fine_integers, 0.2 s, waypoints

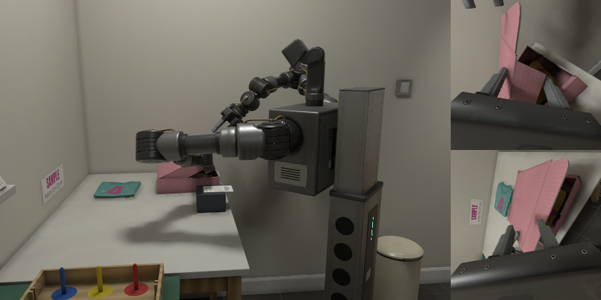R 572 -122 245, 57 44 -70, -10 -81 -58, 45. L 553 -8 136, 58 -76 -31, -51 -4 -86, 72. Base. Camera -487 1250 534, 58 -79 -21, -80 -59 0
57225,-12198,24526,-24427,3689,-7254,4513,55336,-813,13571,-12697,20887,-17693,7165,0,0,0

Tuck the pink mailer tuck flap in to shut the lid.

55153,-6913,23722,-23978,8528,-3828,4513,55304,-818,13512,-12762,20956,-17623,7165,-22,0,-1
